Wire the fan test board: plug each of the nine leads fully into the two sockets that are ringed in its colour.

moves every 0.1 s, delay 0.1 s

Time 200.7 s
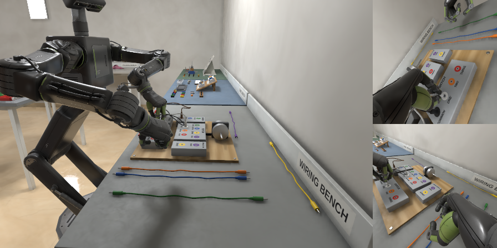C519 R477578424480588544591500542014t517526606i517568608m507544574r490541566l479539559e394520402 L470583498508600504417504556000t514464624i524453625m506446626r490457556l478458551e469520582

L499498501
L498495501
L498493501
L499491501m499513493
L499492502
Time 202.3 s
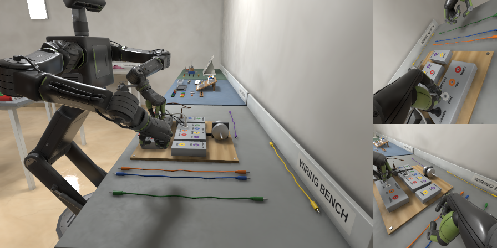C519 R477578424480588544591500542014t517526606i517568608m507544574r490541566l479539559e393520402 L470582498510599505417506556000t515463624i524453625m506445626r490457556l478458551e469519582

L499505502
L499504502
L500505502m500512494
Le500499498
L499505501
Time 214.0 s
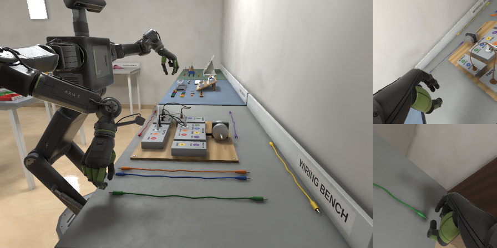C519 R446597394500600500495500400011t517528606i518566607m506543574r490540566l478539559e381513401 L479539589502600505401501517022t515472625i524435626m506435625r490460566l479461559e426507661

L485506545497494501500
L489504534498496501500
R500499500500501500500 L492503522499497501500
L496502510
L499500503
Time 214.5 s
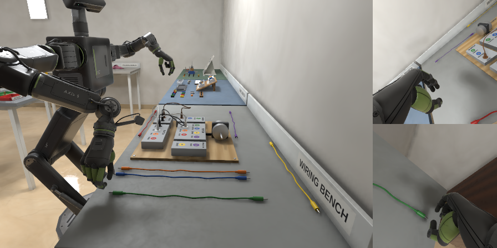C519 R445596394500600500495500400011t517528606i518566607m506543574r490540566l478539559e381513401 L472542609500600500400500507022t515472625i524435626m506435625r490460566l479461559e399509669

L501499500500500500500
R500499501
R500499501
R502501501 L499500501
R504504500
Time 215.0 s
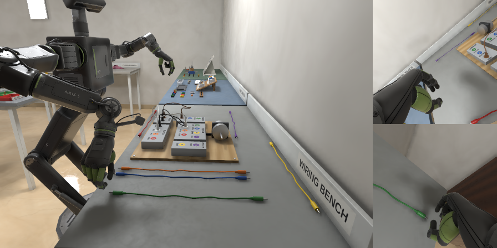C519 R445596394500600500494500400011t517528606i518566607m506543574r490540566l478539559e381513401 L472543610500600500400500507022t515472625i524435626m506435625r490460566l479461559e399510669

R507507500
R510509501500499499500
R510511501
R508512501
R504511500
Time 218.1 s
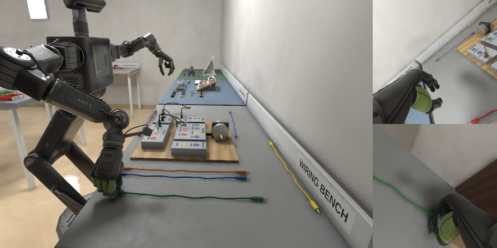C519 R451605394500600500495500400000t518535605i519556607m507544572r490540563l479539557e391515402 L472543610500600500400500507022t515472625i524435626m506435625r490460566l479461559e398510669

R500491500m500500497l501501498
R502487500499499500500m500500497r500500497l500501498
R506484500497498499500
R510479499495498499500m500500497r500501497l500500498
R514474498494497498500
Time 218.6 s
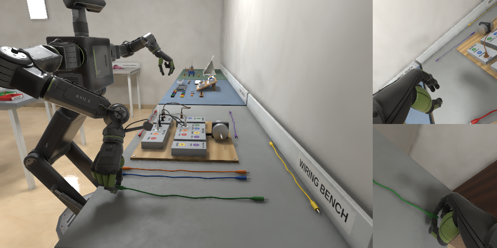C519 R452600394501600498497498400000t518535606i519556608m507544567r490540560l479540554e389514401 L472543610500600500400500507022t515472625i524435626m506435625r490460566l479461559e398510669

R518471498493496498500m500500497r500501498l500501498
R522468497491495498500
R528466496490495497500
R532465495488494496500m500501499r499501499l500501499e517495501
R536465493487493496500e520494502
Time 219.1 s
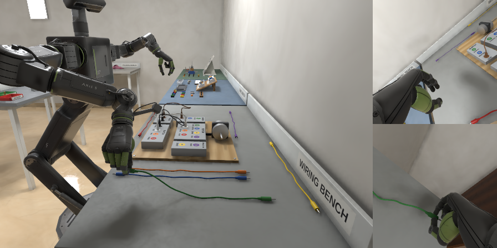C519 R464584391506598484504483401000t518535606i519556608m507544564r490541557l478541552e392513402 L472543610500600500400500507022t515472625i524435626m506435625r490460566l479461559e398510669

R538466493487493496500e521494504
R539467493486493496500r500501499e523494505
R540467493486492496500e523493506
R541468492486492496500
R541469492486493496500
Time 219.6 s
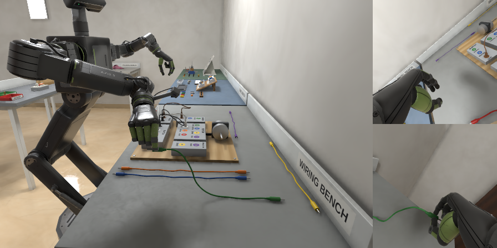C519 R483568387515592463514461409000t518535606i519556608m507545563r490542556l478542551e404509404 L472543610500600500400500507022t515472625i524435626m506435625r490460566l479461559e398509669

R541468492486493496500
R541468492486492496500
R540468492486492495500e522494510
R539468492486492495500e522492511
R538467492486492495500
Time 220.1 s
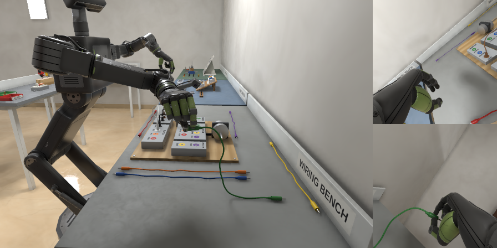C519 R509549381529576443523436427000t518535606i519556608m507545563r490543556l478542551e417507409 L472543610500600500400500507022t515472625i524435626m506435625r490460566l479461559e398509669

R537465492486492495500
R534464493487493496500
R531462494488494496500
R526460494490494496500e515490511
R522458495491494497500
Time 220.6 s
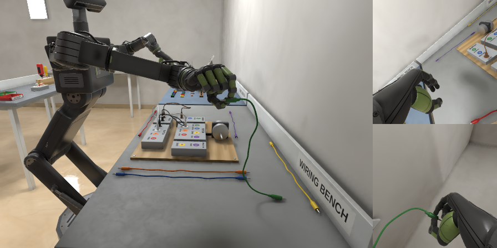C519 R530529376543558431526419448000t518535606i519556608m507545563r490543556l478542551e427504415 L472543610500600500400500507022t515472625i524435626m506435625r490460566l479461559e398509669

R517455496492495497500
R512454497494497498500
R508453498496498498500
R505452499497498499500e503482506
R502451500
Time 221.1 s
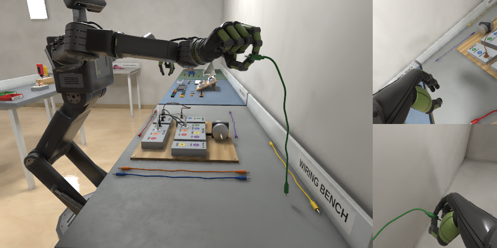C519 R540505374550547427526412461000t518535606i519556608m507545563r490543556l478542551e431498419 L472543610500600500400500507022t515472625i524435626m506435625r490460566l479461559e398510669

R499450502499499499500
R497455506500499500500
R496460512500498500500
R496465518500496500500
R495471523500495501500e492484500
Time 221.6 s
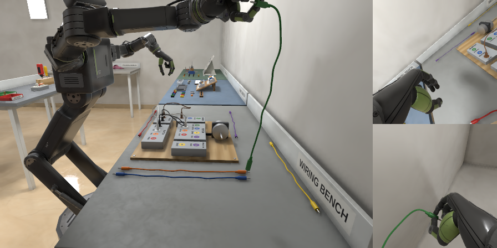C519 R540481376552546428527411463000t518535606i519556608m507545563r490543556l478542551e431488421 L472543610500600500400500507022t515472625i524435626m506435625r490460566l479461559e398509669

R493476528501494502500
R493481535501493502500
R492488540501492502500
R491493545501491503500
R490496549501490503500e489492496
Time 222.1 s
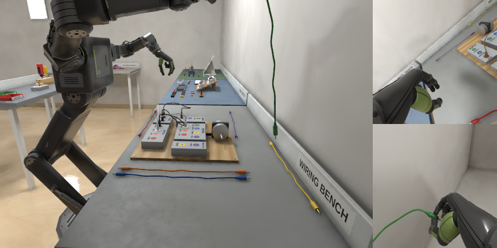C519 R538469394559548435535412466000t518535606i519556608m507545563r490543556l478542551e425482420 L472543610500600500400500507022t515472625i524435626m506435625r490460566l479461559e398509669

R490498551501489503500e491491498
R490498552501489503500e494493500
R491499552501489504500e497495501
R491499553501489504500e499493503
R491498553501489503500e500492504
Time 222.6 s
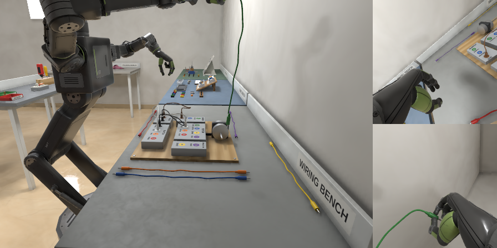C519 R533469419567552447545415472000t518535606i519556608m507545563r490543556l478542551e421479419 L472543610500600500400500507022t515472625i524435626m506435625r490460566l479461559e398509669

R490499552501489503500e502492506
R490498551502489504500e503491507
R490498551502489504500e505490509
R490499552501489503500e506490511
R491499552501489503500e507490512
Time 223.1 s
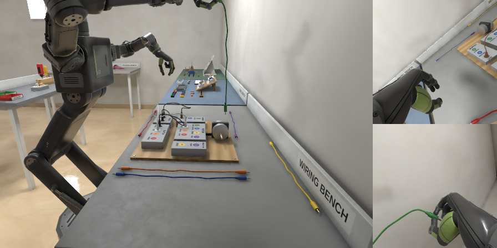C519 R529469451573559464556419482000t518535606i519556608m507545563r490543556l478542551e422474422 L472543610500600500400500507022t515472625i524435626m506435625r490460566l479461559e398509669

R491498551501489504500e509489514
R490498551501489504500e509489515
R490499551501489503500e509489516
R490499552502489503500e510490518
R491498552502489503500e511490519
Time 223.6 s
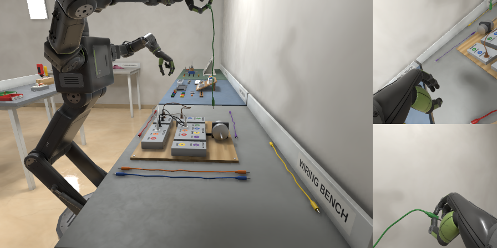C519 R525469478574564478563423492000t518535606i519556608m507545563r490543556l478542551e427468429 L472543610500600500400500507022t515472625i524435626m506435625r490460566l479461559e398509669

R491499551501489503500e512491521
R491499551501489503500e511491522
R491499551501489503500e511492523
R490498550501489503500e511492524
R490498550501489504500e512493525
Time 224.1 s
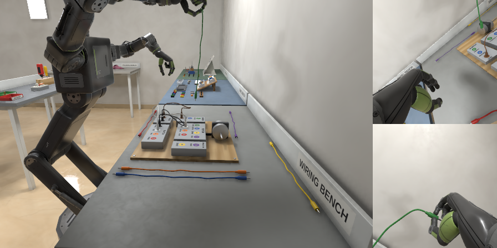C519 R520469510573569496569428505000t518535606i519556608m507545563r490543556l478542551e433463441 L472543610500600500400500507022t515472625i524435626m506435625r490460566l479461559e398509669

R491499550501489504500e512494527
R491499550502489503500e511496528
R491499550502489503500e511497528
R491501547501490502500e511499527
R492506542501491502500t501509496i502490493e510501525
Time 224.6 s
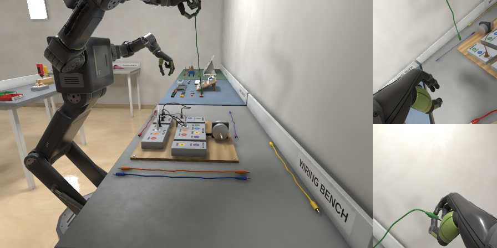C519 R515470539567574512571432518000t518535606i519556608m507545563r490543556l478542551e439460456 L472543610500600500400500507022t515472625i524435626m506435625r490460566l479461559e398509669

R494511536501492502500e510504522
R495515531501493502500e510506518
R495521525501494502500e510508515
R496526519501496501500e510510511
R496531514501497500500e511512508
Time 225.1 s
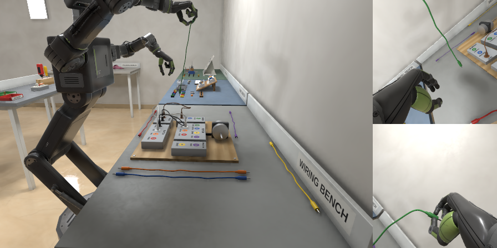C519 R512477560561576522571435527000t518535606i519556608m507545563r490543556l478542551e444462467 L472543610500600500400500507022t515472625i524435626m506435625r490460566l479461559e399509669

R497535508501498500500e512515504
R499538503501499501500e512517502
R500540500501499503500e512519500
R500539498501499504500e511519499
R501537497502500506500e510518499
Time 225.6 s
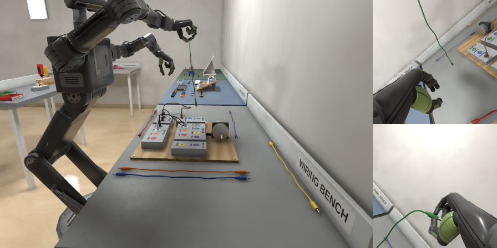C519 R511497564558577526572436529000t518535606i519556608m507545563r490543556l478542551e450471468 L472543610500600500400500507022t515472625i524435626m506435625r490460566l479461559e399509669

R500527497502500506500
R499512498
hold
hold
hold
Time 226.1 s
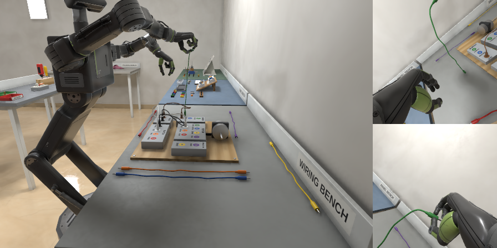C519 R512509564553581527576441528000t518535606i519556608m507545563r490543556l478542551e454476467 L472543610500600500400500507022t515472625i524435626m506435625r490460566l479461559e398509669

hold
R499498498 L500498498
R499498497 L500498497
hold
hold
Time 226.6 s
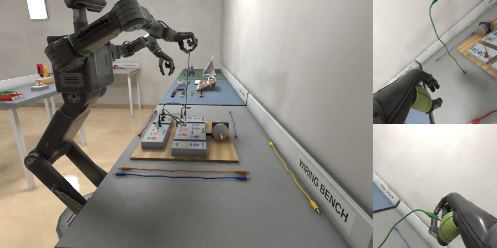C519 R512509564553581527576441528000t518535606i519556608m507545563r490543556l478542551e453476467 L472543610500600500400500507022t515472625i524435626m506435625r490460566l479461559e399509669

hold
R498501499
R500512498501500505500
R502524496503500510500
R503528495505500513500e506516496 L499499499
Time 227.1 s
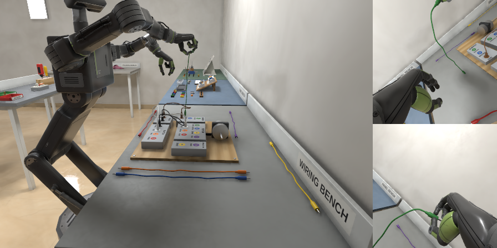C519 R512513563548583528579445527000t518535606i519556608m507545563r490543556l478542551e454478467 L472543610500600500400500507022t515472625i524435626m506435625r490460566l479461559e399509669

R503527495505500514500e504513496
R504525495505499516500e504512496
R504524494506499517500
R504523494506499518500
R504524494505499518500
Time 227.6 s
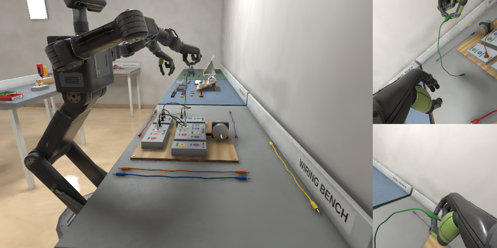C519 R513528561522590537592468523000t518535606i519556608m507545563r490543556l478542551e456485464 L472543610500600500400500507022t515472625i524435626m506435625r490460566l479461559e399509669

R504523495506499518500 L501499497499500500500
R504523495506500518500 L503499494498500500500
R504524494506500517500 L510499485495500500500
R504524494506499517500 L519498476491499500500
R505525494505499518500 L526498467487499500500
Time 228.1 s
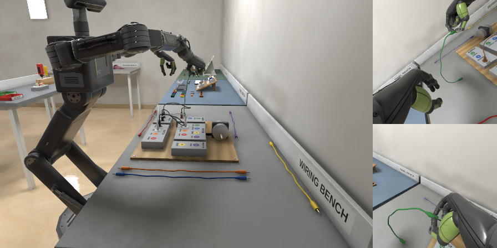C519 R515540560494589546597495522000t518535606i519556608m507545563r490543556l478542551e459496462 L474543607500600496400500507022t515472625i524435626m506435625r490460566l479461559e402509668

R504525495505499518500 L530497461484500500500
R503524495505500516500e503523506 L532496459483500499500
R502521495505500515500e503521508 L531496459484499499500
R501518496504499513500e502520509 L530496459484499499500e535503485
R501515497504499511500 L531496459483499499500e532503484
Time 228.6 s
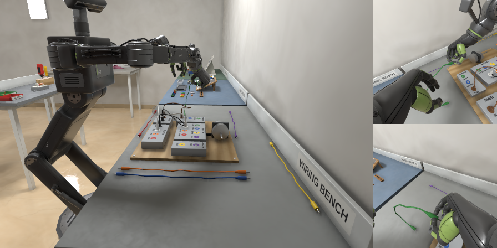C519 R517555557465576555593526525000t518535606i519556608m507545563r490543556l478542551e461509464 L493542583500594466400501505022t515472625i524435626m506435625r490460566l479461559e422511663

R501512497503500509500 L532498459483499499500
R501510497502500507500 L533501460484499499500
R500507497502500505500 L534506464484499499500
R499504498501500503500 L532512469484500499500
R499501499 L526518480487499499500
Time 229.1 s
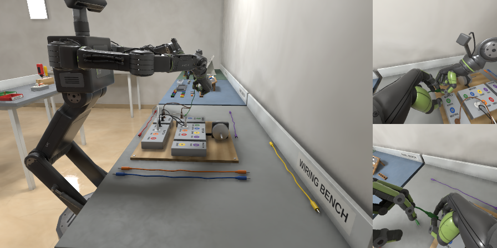C519 R517560556454567558589538527000t518535606i519556608m507545563r490543556l478542551e461516468 L511543561500579439400503503022t515472625i524435626m506435625r490460566l479461559e438515653

R499499500500500500500 L518521492491499499500
L509520503495499499500
R498498499 L503517508
L500512508
L500507505500500500500
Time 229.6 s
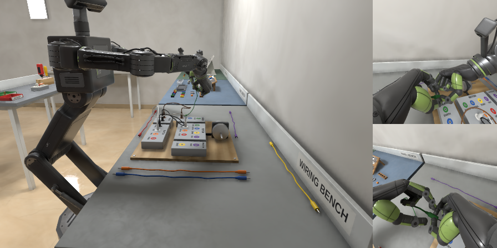C519 R517561557454567558589538527000t518535606i519556608m507545563r490543556l478542551e461517468 L519553560502572430400504502022t515472625i524435626m506435625r490460566l479461559e441523650

hold
L499500500
hold
hold
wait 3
R498499500
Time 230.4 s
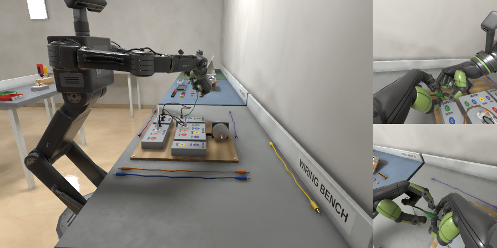C519 R517561556454567558589538527000t518535606i519556608m507545563r490543556l478542551e461517468 L519555561501571430400504502022t515472625i524435626m506435625r490460566l479461559e440523650

hold
hold
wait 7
L498499499498500499500
L498500499496499499500
L497501500493498499500e495501504
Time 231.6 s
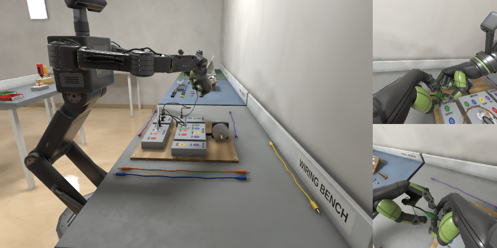C519 R517561557454567558589538527001t518535606i519556608m507545563r490543556l478542551e461517468 L519555561502571429400504502022t515472625i524435626m506435625r490460566l479461559e440524650

L496502500491498498500
L496501500490497498500
L496502500490497498500
L497502500492498498500
L498500499495499499500
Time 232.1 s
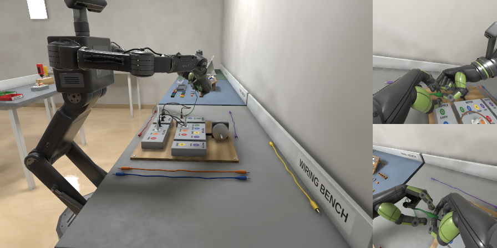C519 R517561557454567558589538527001t518535606i519556608m507545563r490543556l478542551e461517468 L518556561507558419400507496022t515472625i524435626m506435625r490460566l479461559e436527653

hold
L498499499499500500500
hold
hold
Lr499499500
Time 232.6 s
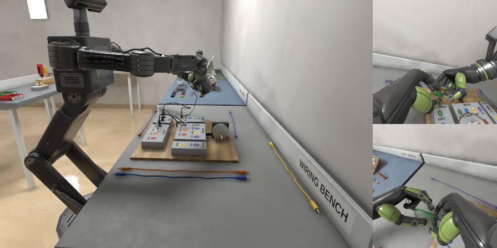C519 R517561557454567558589538527001t518535606i519556608m507545563r490543556l478542551e461517468 L517556561508554416400508495022t515472625i524435626m506435625r490460566l479461559e435528653

hold
hold
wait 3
Lr501500499
hold
L499500498499499499500
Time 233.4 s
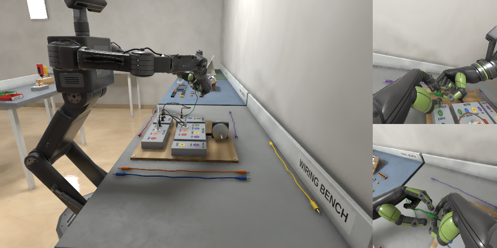C519 R517561557454567558589538527001t518535606i519556608m507545563r490543556l478542551e461517468 L517556561508554416400508495022t515472625i524435626m506435625r490459566l479461559e435528653

L499501497498498499500r500501500
L498501497497498499500
L498502497496498499500
Rt500509495i502490494 L499501497497498499500
L499500497498499499500
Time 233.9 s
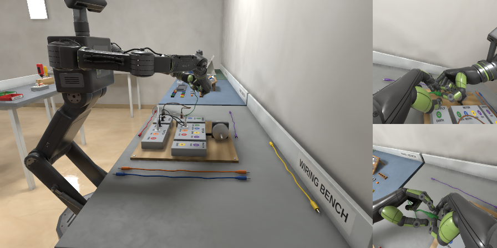C519 R517561557454567558589538527001t518535606i519556608m507545563r490543556l478542551e461517468 L518557560512550414401509491022t515472625i524435626m506435625r490460566l479461559e434532653

hold
hold
hold
Lt500494500i500505500m500505500
hold
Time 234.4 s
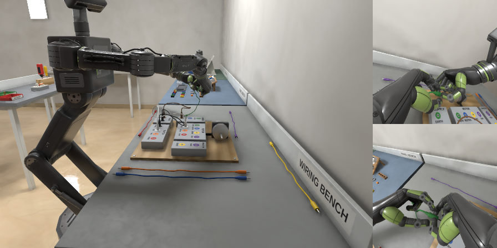C519 R517561557454567558589538527001t518535606i519556608m507545563r490543556l478542551e461517468 L518557560513549414401509491022t515472625i524435626m506435625r490460566l479461559e433533653

Lt500494500i500506500m500505500
Lt500494500i500506500m500505500
Lt500495500i500506500m500505500
Lt500498500i500506500m500506500
Lt500500499i500502499m500506499
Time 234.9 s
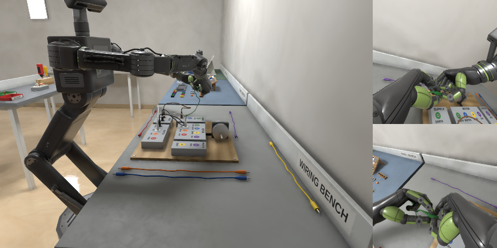C519 R517561557454567558589538527001t518535606i519556608m507545563r490543556l478542551e461517468 L518557560513549414401509491006t515464625i524443626m506443626r490460566l479461559e433533653

Lt500496499i500503499m500501499
Lt501488497i499506498m500504498r500499499l500500499
Lt502481494i498509497m500506496r500500497l500500497
Lt502483494
Lr500500497
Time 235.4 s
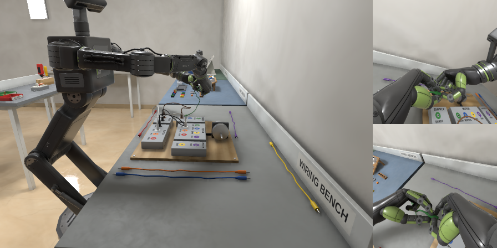C519 R517561557454567558589538527001t518535606i519556608m507545563r490543556l478542551e461517468 L518557560513549414401509491003t515463625i524445626m507445625r490460564l479461558e433533653

Lt501484494r500500497l501499498
Ll501499498
Lt502483494m499507497r500500497l501499498
Li498509497l500500498
Lt502482494r500499497l500500498
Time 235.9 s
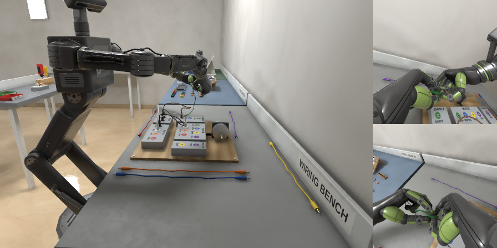C519 R517561557454567558589538527001t518535606i519556608m507545563r490543556l478542551e461517469 L518557560513549414401509491003t515463625i524445626m507445625r490460560l479459554e433533653

Ll500500498
Ll500499498
Lt502481493i497509496m499508496r499499498
Ll500499499
hold
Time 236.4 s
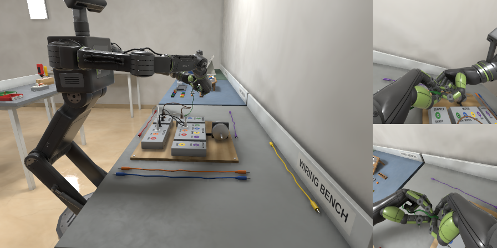C519 R517561557454567558589538527000t518535606i519556608m507545563r490543556l478542551e461517469 L518557560513549414401509491002t515462625i525446626m506445625r490459557l479459552e433533653

Rt500505498i501495497 Li497510496r500498499
Rt500499500i500499500 Lt502480492m500508496
Rt500498500i500502500
Rt500495501i499504500 Lt503479492m500509496
Rt500490501i499512499m500499503r500499502l500499501
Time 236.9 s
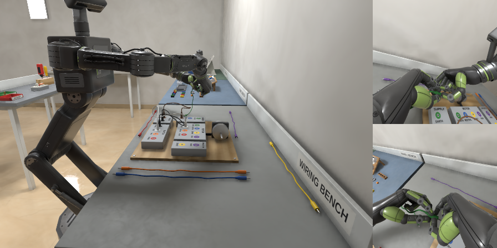C519 R517561557454567558589538527002t518533606i518557608m507545563r490543556l478542551e461517469 L518557560513549414401509491002t514462625i524445626m506445625r490457556l478458551e433533653

Rt500493500i499512499m500500506r500497503l500500503
Ri499507500m500498507r500498506l500499503
Rt500500499m500500506r500499504l501498506
R499498497m500500505r500500503 L498499499
R500497496i500499500r500500502l500500503
